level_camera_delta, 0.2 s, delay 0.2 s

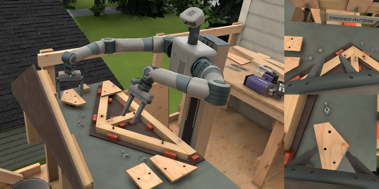R -372 933 1561, 0 100 0, -94 0 -34, 127. L 8 815 1190, -36 91 -23, -72 -12 68, 62. Base. Camera 977, 5 49 87, 100 -9 0

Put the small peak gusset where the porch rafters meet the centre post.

R500501499500500500476 L500500500 B500500500
